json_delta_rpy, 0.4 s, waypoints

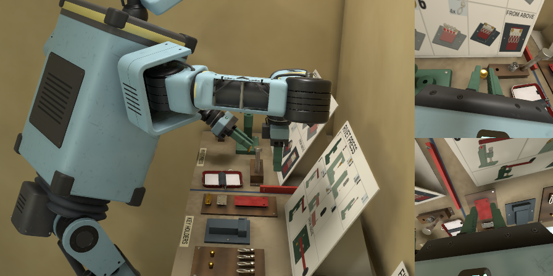R 369 -280 141, 1 0 -100, -60 -80 0, 30. L 502 27 72, 53 -64 -56, -77 -64 0, 16. Base. Camera -609 -1431 781, 51 78 -35, 84 -54 1

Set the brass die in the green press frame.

{"right": {"position": {"x": -0.1, "y": 0.0, "z": 0.1}}, "left": {"position": {"x": 22.0, "y": 83.0, "z": -1.9}, "rotation": {"roll": 0.0, "pitch": 0.0, "yaw": 5.6}, "grip": 0.00}}
